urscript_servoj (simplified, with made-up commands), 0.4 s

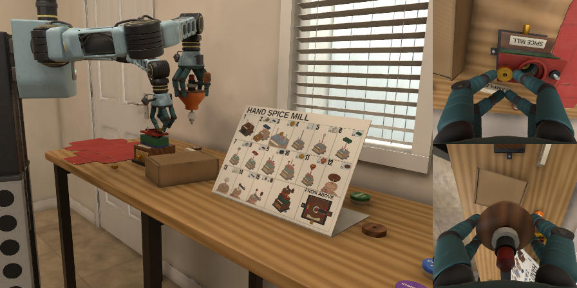R joints 92 40 -79 96 -87 102 -146, 490 -158 302, 0 0 -100, 92 39 0, 76, tips 19 -45 131, 19 47 131, -19 47 131, -19 -45 131. L joints 92 28 -104 105 -97 78 -163, 438 65 153, 8 4 -100, -48 88 0, 22, tips 19 19 131, 19 -19 131, -19 -8 127, -19 7 127. Torso joints 816. Base. Camera 148 -1403 406, 32 92 -21, 95 -33 1
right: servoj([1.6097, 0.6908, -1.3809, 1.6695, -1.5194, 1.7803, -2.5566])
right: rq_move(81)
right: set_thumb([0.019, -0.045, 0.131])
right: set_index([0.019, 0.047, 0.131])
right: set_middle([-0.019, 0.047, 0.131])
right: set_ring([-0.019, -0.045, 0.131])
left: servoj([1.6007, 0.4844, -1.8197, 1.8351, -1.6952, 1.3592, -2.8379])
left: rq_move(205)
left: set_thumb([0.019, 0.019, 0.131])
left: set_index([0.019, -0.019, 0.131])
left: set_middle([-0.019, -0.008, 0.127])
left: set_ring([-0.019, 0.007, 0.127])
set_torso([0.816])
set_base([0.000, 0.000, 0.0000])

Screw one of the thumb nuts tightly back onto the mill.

right: servoj([1.6115, 0.6910, -1.3797, 1.6705, -1.5185, 1.7819, -2.5555])
right: rq_move(115)
right: set_thumb([0.018, -0.017, 0.128])
right: set_index([0.025, 0.004, 0.122])
right: set_middle([-0.013, 0.005, 0.122])
right: set_ring([-0.015, -0.005, 0.122])
left: servoj([1.5669, 0.4904, -1.7826, 1.8329, -1.6570, 1.4458, -1.8456])
left: rq_move(189)
left: set_thumb([0.019, 0.022, 0.131])
left: set_index([0.019, -0.022, 0.131])
left: set_middle([-0.019, -0.016, 0.129])
left: set_ring([-0.019, 0.016, 0.128])
